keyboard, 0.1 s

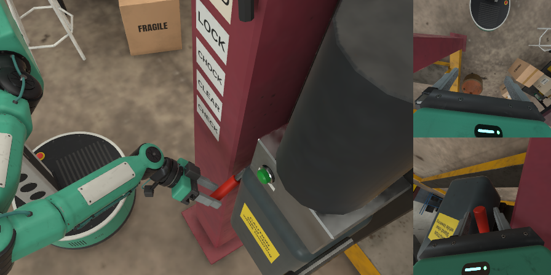R 36 900 322, 80 57 -19, -10 44 89, 54. L -197 591 912, 0 100 0, -51 0 86, 110. Camera 1969, 2 88 48, 100 -2 0

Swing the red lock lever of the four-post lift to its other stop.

R> d1 f1
